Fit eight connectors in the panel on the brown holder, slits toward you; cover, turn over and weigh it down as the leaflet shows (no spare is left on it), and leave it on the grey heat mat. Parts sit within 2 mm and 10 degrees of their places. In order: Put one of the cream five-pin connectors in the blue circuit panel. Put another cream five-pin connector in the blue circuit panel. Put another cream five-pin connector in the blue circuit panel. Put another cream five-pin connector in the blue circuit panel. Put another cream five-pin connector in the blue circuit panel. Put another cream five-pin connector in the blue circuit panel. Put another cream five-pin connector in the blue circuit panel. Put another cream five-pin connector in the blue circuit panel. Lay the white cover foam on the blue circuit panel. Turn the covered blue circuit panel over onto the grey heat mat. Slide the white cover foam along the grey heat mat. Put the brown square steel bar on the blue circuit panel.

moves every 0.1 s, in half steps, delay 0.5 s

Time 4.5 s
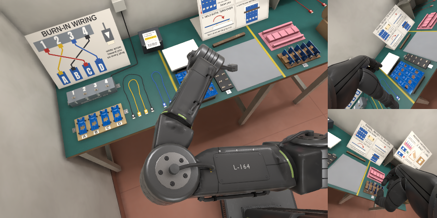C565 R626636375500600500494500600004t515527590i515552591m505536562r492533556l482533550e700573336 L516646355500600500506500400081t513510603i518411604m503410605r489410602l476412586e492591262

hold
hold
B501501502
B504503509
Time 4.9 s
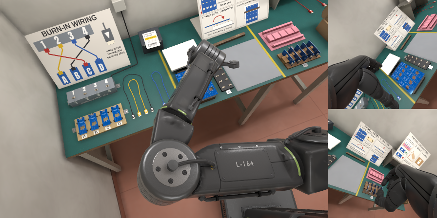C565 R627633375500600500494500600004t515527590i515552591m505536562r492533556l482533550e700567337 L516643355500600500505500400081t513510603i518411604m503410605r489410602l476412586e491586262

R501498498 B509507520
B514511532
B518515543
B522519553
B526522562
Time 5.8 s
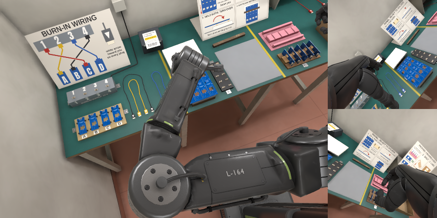C565 R609633382500600500484500599004t515527590i515552591m505536562r492533556l482533550e688567349 L501643350500600500516500401081t513510603i518411604m503410605r489410602l476412586e487586256

B534530582
R501498498 B533529581
B532528578
B530527573
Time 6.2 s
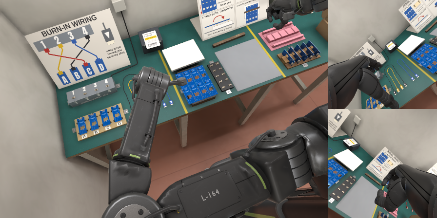C565 R572633388500600500464500593004t515527590i515552591m505536562r492533556l482533550e658567371 L473643335500600500536500407081t513510603i518411604m503410605r489410602l476412586e479586241

B527524567
B524521559
B521518550
B517514540
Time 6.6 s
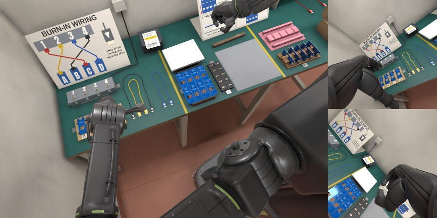C565 R528633386501600500443500582004t515527590i515552591m505536562r492533556l482533550e617567390 L445643312500600500557500418081t513510603i518411604m503410605r489410602l476412586e473586222

B512510530
B508506518
hold
hold
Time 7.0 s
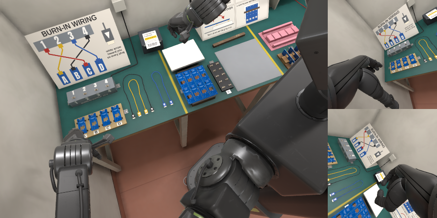C565 R495633377501600500429500570004t515527590i515552591m505536562r492533556l482533550e580567397 L427643288500600500571500430081t513510603i518411604m503410605r489410602l476412586e472586204

hold
hold
hold
hold
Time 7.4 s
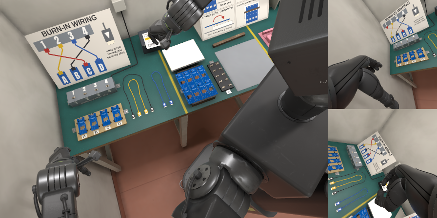C565 R482633372501600500424500565004t515527590i515552591m505536562r492533556l482533550e562567398 L421643278500600500576500435081t513510603i518411604m503410605r489410602l476412586e472586196

hold
R503504497500498500500
R501510490498494501500e492514506
R497518480496490501500e486526511
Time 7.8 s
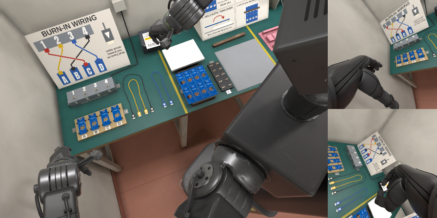C565 R483632372500600500424500565004t515527590i515552591m505536562r492533556l482533550e562567398 L422643278500600500576500435081t513510603i518411604m503410605r489410602l476412586e472586196

R493524469493486502500e481536513
R490532462491484502500e477546516
R489538451489480503500e473558519
R489542445486476504500e471572521
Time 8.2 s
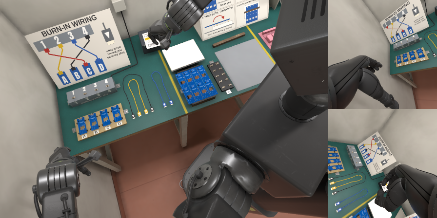C565 R483633372500600500423500564004t515527590i515552591m505536562r492533556l482533550e561567398 L422643278500600500576500435081t513510603i518411604m503410605r489410602l476412586e472586196

R489544436484474506500e471584521
R489544430481474509500e472596519
R491544424478474512500e476608518
R490540420475474515500e481620515
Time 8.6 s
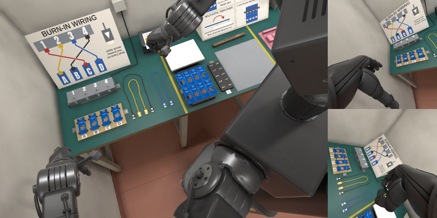C565 R481638366500600496418502558004t515527590i515552591m505536562r492533556l482533550e558573400 L421643278500600500576500435081t513510603i518411604m503410605r489410602l476412586e472586196

R493536419472476517500e485632510
R494532421469480520500e493640502
R494526427466484523500e506650495
R496520436465490525500e517656486
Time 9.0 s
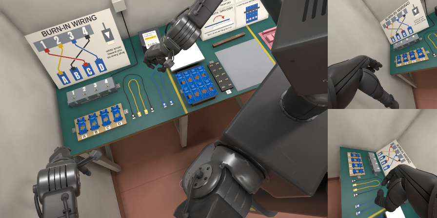C565 R478645354498599487410504544004t515527590i515552591m505536562r492533556l482533550e553586404 L422643278500600500576500435081t513510603i518411604m503410605r489410602l476412586e472586196

R496514449465496527500e530660475
R498512464465504527500e544660465
R501514482467512528500e558658452
R503518503469520526500e572654440
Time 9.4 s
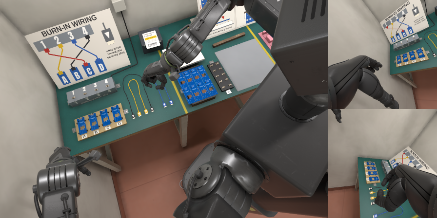C565 R476651340491595470405501531004t515527590i515552591m505536562r492533556l482533550e550607405 L421643278500600500576500435081t513510603i518411604m503410605r489410602l476412586e472586196

R508526523472526523500e585646429
R515536542475534520500e599634419
R524548559481540515500e609618411
R537560571486546511500e619602401
